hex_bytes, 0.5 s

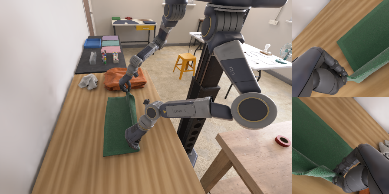R -119 613 832, 17 98 4, -95 18 -24, 2, tips 15 33 125, 22 49 125, 5 51 126, -13 48 123, -28 49 109. L -25 601 397, 17 98 2, 98 -18 12, 0, tips 17 -41 123, 22 -50 126, 4 -46 125, -13 -47 122, -27 -49 109. Base. Camera 1507, 2 62 78, 100 -4 0

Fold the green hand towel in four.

7C79AE7CD81E8027FFFFF8008008008008008008008008008008008008008008007F65827A67F9802802FFA800800800800800800800800800800800800800800800800800800
